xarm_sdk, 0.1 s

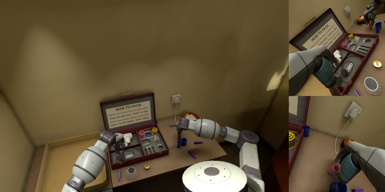R 829 -205 83, -1 0 -100, 88 -48 -1, 44, tips 21 26 154, 29 90 154, 6 91 155. L 702 333 227, 0 1 -100, -91 42 1, 47, tips 21 -24 154, 30 -91 155, 6 -92 154. Base. Camera -149 355 1249, 80 -21 -57, -27 -96 -3
right.set_servo_cartesian([829.4, -205.5, 82.6, -179.6, 0.0, 61.2])
right.set_gripper_position(315)
right.move_thumb(21.3, 25.9, 153.5)
right.move_index(29.4, 90.2, 154.4)
right.move_middle(5.6, 90.8, 154.6)
left.set_servo_cartesian([701.8, 332.6, 227.0, 179.7, 0.7, -115.1])
left.set_gripper_position(338)
left.move_thumb(21.2, -23.9, 153.6)
left.move_index(29.6, -91.3, 155.0)
left.move_middle(5.6, -92.1, 154.4)
base.move(0.0, 0.0, 0.0)

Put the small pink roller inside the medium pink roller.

right.set_servo_cartesian([830.4, -204.8, 70.3, -179.8, -0.2, 61.2])
right.set_gripper_position(319)
right.move_thumb(21.4, 25.6, 153.5)
right.move_index(29.4, 90.4, 154.4)
right.move_middle(5.6, 91.2, 154.6)
left.set_servo_cartesian([701.1, 332.1, 227.6, 179.7, 0.7, -115.1])
left.move_thumb(21.3, -24.1, 153.6)
left.move_middle(5.6, -92.5, 154.3)
base.move(-0.1, 0.2, 0.0)
